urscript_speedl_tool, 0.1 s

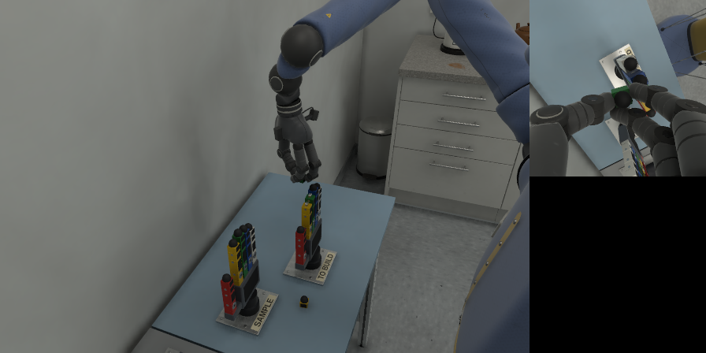R 59 643 978, 11 99 -1, 57 -7 -82, 2, tips 0 -14 174, 15 22 178, -15 1 174. Base. Camera 941, -2 55 83, 100 4 0

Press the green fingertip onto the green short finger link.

speedl(in_tool([-0.033, 0.104, 0.063, -0.06, 0.03, -0.54]), a=5)
rq_move(255)
set_thumb([0.000, 0.000, 0.000])
set_index([0.000, -0.012, -0.010])
set_middle([0.000, 0.001, 0.012])
set_base([0.000, 0.000, 0.00])
